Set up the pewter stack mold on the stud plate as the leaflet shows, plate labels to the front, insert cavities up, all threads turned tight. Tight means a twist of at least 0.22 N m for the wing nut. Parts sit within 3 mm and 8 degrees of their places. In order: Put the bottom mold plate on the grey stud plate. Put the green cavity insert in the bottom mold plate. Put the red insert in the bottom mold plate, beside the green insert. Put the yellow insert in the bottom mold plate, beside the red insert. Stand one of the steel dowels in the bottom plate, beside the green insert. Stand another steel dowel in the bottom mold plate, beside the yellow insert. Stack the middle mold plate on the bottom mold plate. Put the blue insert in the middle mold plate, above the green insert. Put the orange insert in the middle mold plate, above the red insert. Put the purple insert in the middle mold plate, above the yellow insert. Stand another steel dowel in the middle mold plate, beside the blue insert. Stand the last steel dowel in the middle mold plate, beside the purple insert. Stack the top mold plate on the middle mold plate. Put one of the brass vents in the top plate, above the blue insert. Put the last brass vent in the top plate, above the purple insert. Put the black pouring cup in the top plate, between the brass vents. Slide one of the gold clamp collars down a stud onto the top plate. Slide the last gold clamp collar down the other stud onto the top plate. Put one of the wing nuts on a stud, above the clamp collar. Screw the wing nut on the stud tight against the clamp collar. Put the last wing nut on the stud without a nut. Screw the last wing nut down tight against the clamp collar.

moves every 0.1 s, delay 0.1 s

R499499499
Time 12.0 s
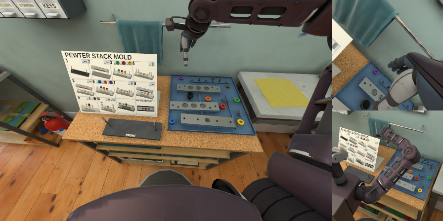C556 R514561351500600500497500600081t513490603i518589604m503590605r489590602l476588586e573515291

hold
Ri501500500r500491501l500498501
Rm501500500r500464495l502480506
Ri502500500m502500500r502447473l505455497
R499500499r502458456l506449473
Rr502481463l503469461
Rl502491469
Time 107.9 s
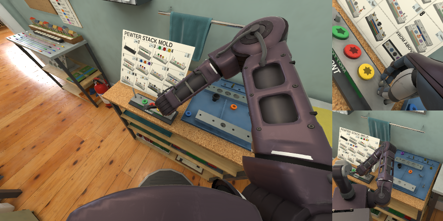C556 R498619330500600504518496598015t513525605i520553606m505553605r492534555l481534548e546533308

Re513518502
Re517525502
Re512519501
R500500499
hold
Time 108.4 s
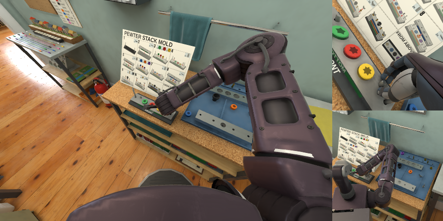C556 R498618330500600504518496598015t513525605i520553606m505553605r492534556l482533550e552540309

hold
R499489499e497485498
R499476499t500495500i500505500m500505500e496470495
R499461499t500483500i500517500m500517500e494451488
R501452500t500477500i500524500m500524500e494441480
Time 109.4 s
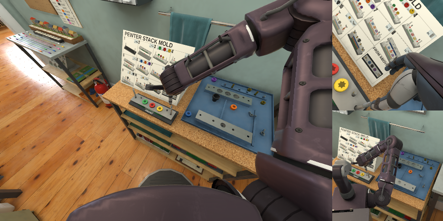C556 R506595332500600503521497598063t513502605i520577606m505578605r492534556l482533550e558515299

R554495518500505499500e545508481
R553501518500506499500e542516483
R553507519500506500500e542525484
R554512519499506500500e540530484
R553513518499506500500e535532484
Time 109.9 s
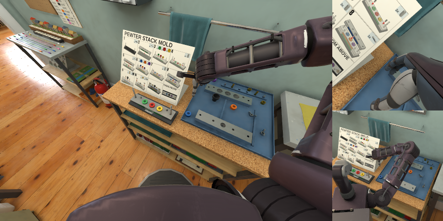C556 R533594342500600502530498595064t513501605i520577606m505578605r492534556l482533550e581522289

R552514518500506499500e531533484
R551515518500505499500e525531485
R551517517500505500500e521528485
R551518517500506500500e516524488
R551518517500506499500e511523492
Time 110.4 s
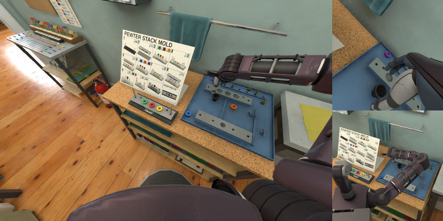C556 R561601351500600500539500592064t513501605i520577606m505578605r492534556l482533550e596537281

R549519517500505499500e508521494
R543521515500504500500e504517498
R535521513501504500500e500511502
R524519509501503500500
R514514505
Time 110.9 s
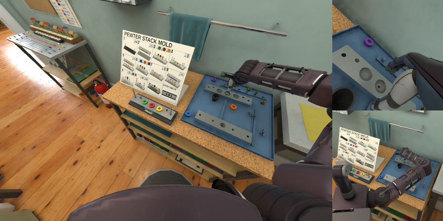C556 R585612359500600499547501588064t513501605i520578606m505578605r492534556l482533550e599547279

R505507502
R500502500
hold
hold
hold
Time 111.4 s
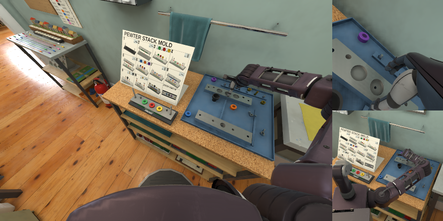C556 R589617361500600500548500588064t513501605i520578606m505578605r492534556l482533550e598549280

hold
hold
R499498500
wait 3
R499504500500501499500t500502500m500498500
R499509500t500506500i499498500m500496500r500500498l500500498
R499507500t500501500i499500500m500499500r500500499l500499500
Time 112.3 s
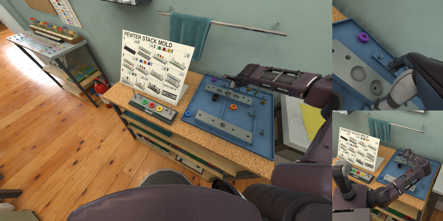C556 R589617361500600500548500588063t513501605i520578606m505578605r492534556l482533550e598549280

R499502500t500506500i500497500m500497500r500500498l500500499
Rt500497500i500500499m500502500r500500501l500500501
hold
Ri500502500m500502500
R499501499
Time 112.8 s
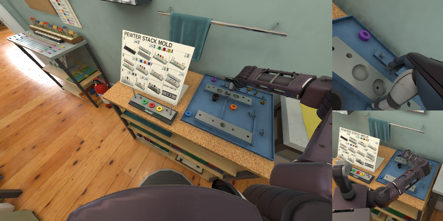C556 R589619361501600500549500587061t513503605i520576605m505577605r492534555l482533550e598550281

R499503499
R499504499
R499504500
R500505500
R500505499
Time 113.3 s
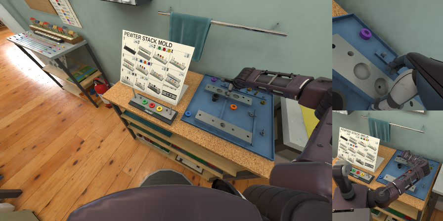C556 R588621362500600500549500587063t513502605i520577605m505577605r492534555l482533550e597550281

R499505499
R499505499
R499504499
hold
hold
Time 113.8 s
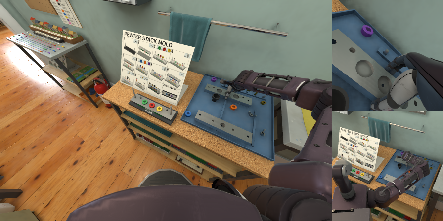C556 R589624361500600500549500587063t513502605i520577605m505577605r492534555l482533550e597552282

hold
Rt500503500i500496500m500495500
hold
Ri500496500m500495500
Rt500503500i500496500m500495500
Ri500496500m500495500
Rt500498500i500496500m500499500
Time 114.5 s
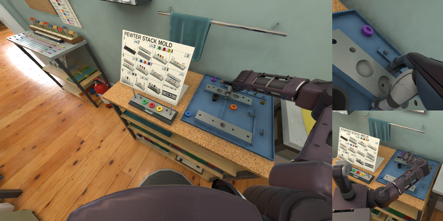C556 R589624361500600500549500587054t513505605i520571605m505571606r492534555l482533550e597552282

Rt500499500i500501500
Rt500511500i500496500m500494499r500500499
Rt501523498i499490499m500488498r500500498l501500498
Rt502531495i499485498m500484496r500500497
hold
Rt502531494i499484498m499483496r500500498l501500498
Rr500500498
Rr500500498l500500498
hold
R499497499r500500498l500500498
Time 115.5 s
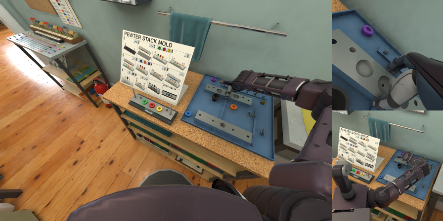C556 R589624361500600500549500587050t513506605i520569605m505569605r492533551l482533546e597552282

R499490499
R498480497500500500500
R495465492r500501498l500501499
R490455484
R485456475e512483480
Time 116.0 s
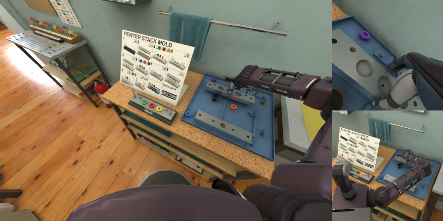C556 R587615359500600500549500587050t513506605i520569605m505569606r492534548l482534544e599549279

R480463466e514487475
R478470461e514493474
R477472458e513496474
R476474458e510497478
R476476458e509500480
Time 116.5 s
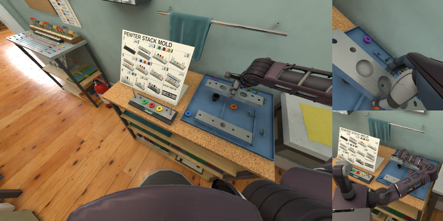C556 R578599341501600500549499587050t513506605i520569605m505569606r492534548l482534543e605544267

R477478460e506498484
R478481462e503486486
R479483465e500476488
R481484467t500531494r500501499l500501499e498472489
R485487473e497475491
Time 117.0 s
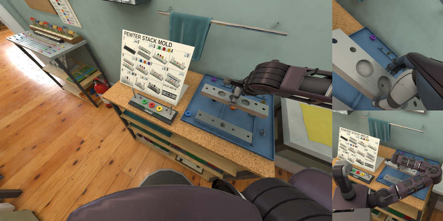C556 R567590322501600500549499587050t514506605i520569605m505569606r492534548l482534543e608539259

R489491481e497482494
R493495489e498490497
R496496495e499496498
Re500498498
hold
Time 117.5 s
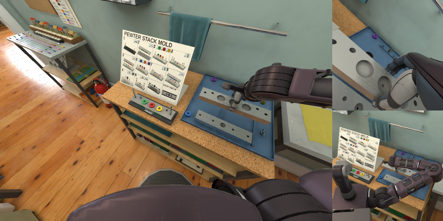C556 R563588315501600500549500587050t512506605i520569605m505569606r492535547l482535543e607531257

hold
B501501500
B506507500
B515518500
B525529500
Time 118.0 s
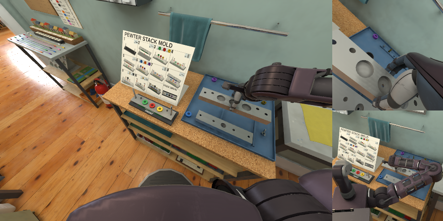C556 R563588316500600500549500587050t512506605i520569605m505569606r492535547l482535543e606531257

B532537501
B536542501
B538544500
B536542500
B531537501
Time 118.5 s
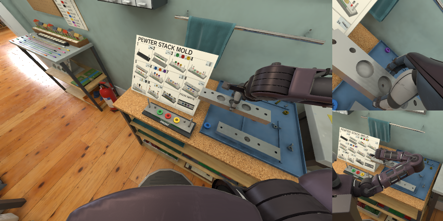C556 R563588315501600500549500587050t512506605i520569605m505569606r492535547l482535543e609531255

Rt503531494r499501500 B523528501
B514516500
B506506500
hold
hold
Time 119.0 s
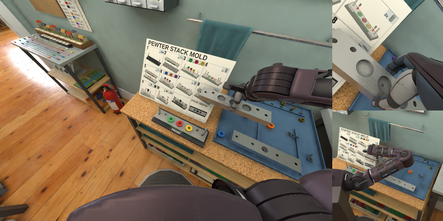C556 R564588315501600500549500587050t514506605i520569605m505569606r491536547l482535543e607531256

hold
hold
hold
hold
R493492498500496500500
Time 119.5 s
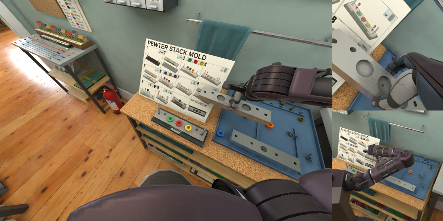C556 R563588315501600500549500587050t514506605i520569605m505569606r491536547l482535543e607531256

R487486498500492500500
R480480497500487500500e500498499
R477478497500484500500e500501500
R478479497500482500500t500531494e500499498
R479481497500481500500e501500497
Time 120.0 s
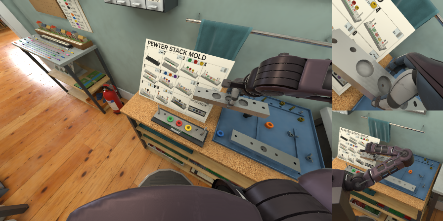C556 R556581315501600499531500595050t514506605i520569605m505569606r491536547l482535543e606530257

R480482497501480501500
R482484497500481501500
R484486497500481500500
R484487498500481500500
R485488498500481501500e503509500
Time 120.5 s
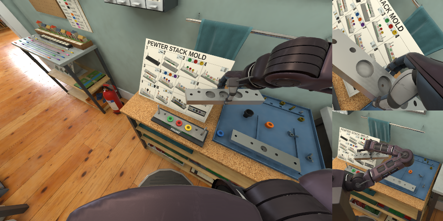C556 R547574313501600500496500600050t513506605i520569605m505569606r491536547l482535543e606529256

R486488498500481501500e503508500
R486489498500480500500e502504500
R486489498501480500500e500499499
R487490497500481500500e500499499
R488491497500481500500e500499500
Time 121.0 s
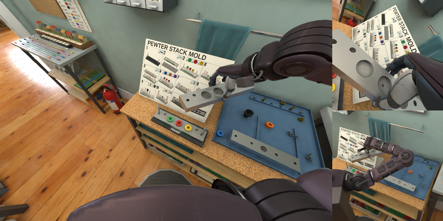C556 R540569313500600500462500592050t513506605i520569605m505569606r491536547l482535543e607531256

R488493498500481500500e500500502
R488495498500481501500e499500503
R488496499500481501500e499500504
R488497498500481500500e498499505
R489498498500481500500e497499506
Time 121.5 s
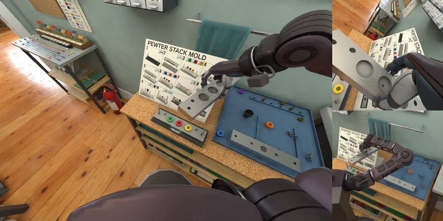C556 R534568312499600500433499574050t512506605i520569605m505569606r491536547l482535543e606530258

R489499498501481500500e498500506
R490501498501480500500e497500508
R490503498500480500500e497501509
R490506498500481500500e496501510
R490507498500481500500
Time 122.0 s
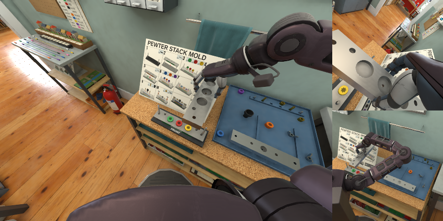C556 R529569312499600500412499547050t512506605i520569605m505569606r491536547l482535543e604530262

R490507498500481500500
R490507498500480500500
R491508498500480500500
R491508498500481500500
R491509498500481500500
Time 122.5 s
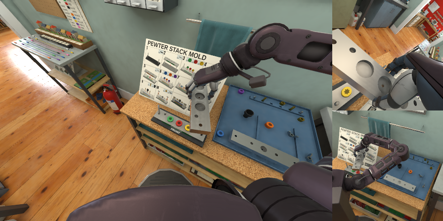C556 R525575311499600500401499513050t512506605i520569605m505569606r491536547l482535543e601531270

R491509498501481500500e491502515
R491509498501481500500e490501515
R491509497500481500500e490501515
R492510498500481500500
R492510498501481499500
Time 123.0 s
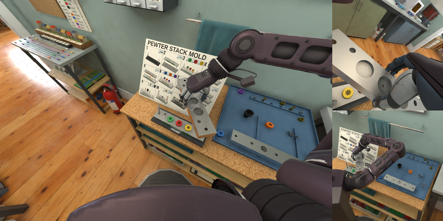C556 R521581311499600500402499479050t512506605i520569605m505569606r491536547l482535543e597532278

R492509498501481499500
R491509498500481500500t503531494
R491509498500481500500
R492509498500481500500e485503516
R492508498501480500500e484499515
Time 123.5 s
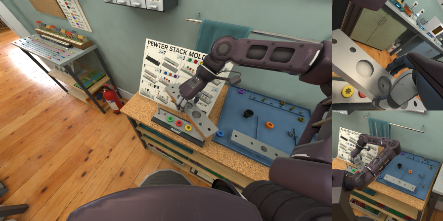C556 R517587310499600500415499447050t514506605i520569605m505569606r491536547l482535543e590536287

R492508497501480499500e483500515
R493508497500481499500e484503514
R493509498500482499500e483504514
R493508498500483500500e485504512
R494506498501485500500e487503510
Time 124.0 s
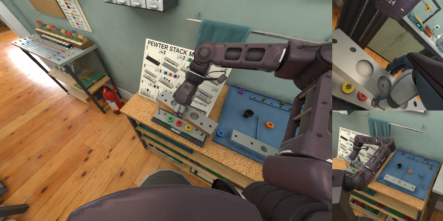C556 R514593310499600500438500422050t514506605i520569605m505569606r491536547l482535543e582537295

R495503498501489500500e490501507
R497501499500493500500t500531494m500484495e491497505
R498499499500497500500
hold
hold
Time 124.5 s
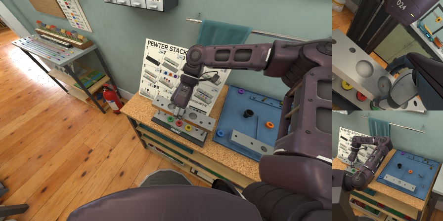C556 R512595310499600500450500413050t513506605i520569605m505569606r491536547l482535543e577538298

hold
hold
R499497498
hold
R499498498
hold
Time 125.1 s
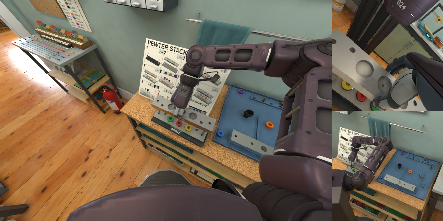C556 R512595309499600501450500413050t513506605i520569605m505569605r491536547l482535543e577537298

hold
hold
R499501499500500499500
R498505500500501498500
R498505500
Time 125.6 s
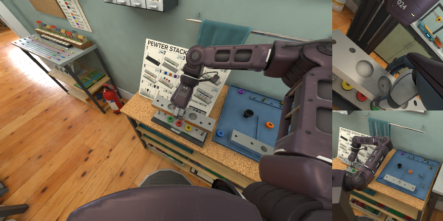C556 R512596309499600501450500413050t513506605i520569605m505569605r491536547l482535543e577538298

hold
hold
hold
R499497499500500501500
R499497499
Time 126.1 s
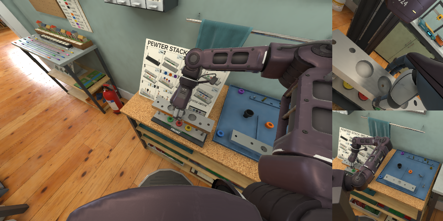C556 R512598310501600500449501414050t513506605i520569605m505569605r491536547l482535543e576539299

R499498498501501501500
R499500498
R499502498t502531494
R499503499
R499502499
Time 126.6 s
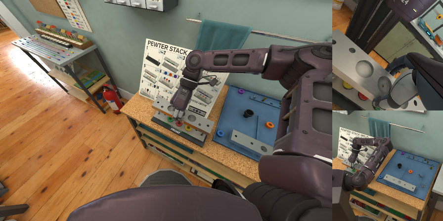C556 R512599310499600501448500414050t513506605i520569605m505569605r491536547l482535543e577539299

hold
hold
hold
R499498499500499500500
R499501500
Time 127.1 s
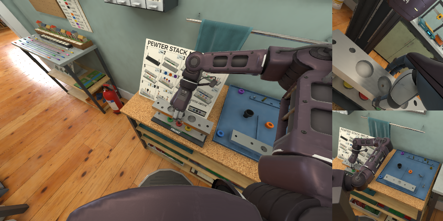C556 R512600310499600501449501414050t513506605i520569605m505569605r491536547l482535543e577540299

R499503499
R499503499e500500500
R499503498e500500500
R499502499e499502501
R499503499e499502501
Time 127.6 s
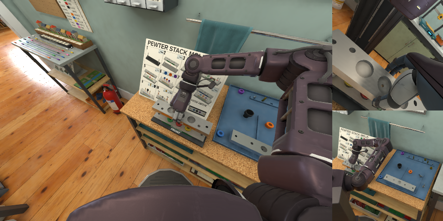C556 R512603310499600501449500414050t513506605i520569605m505569605r491536547l482535543e576541299

R500503499e498500501
R499503498500500500500
R498502498
R498503498
R499503499
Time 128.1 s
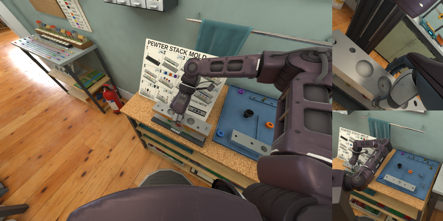C556 R512606310499600501449500414050t513506605i520569605m505569605r491536547l482535543e576542300

R499503499
R499503499
R499503499
R499504500
R499505499
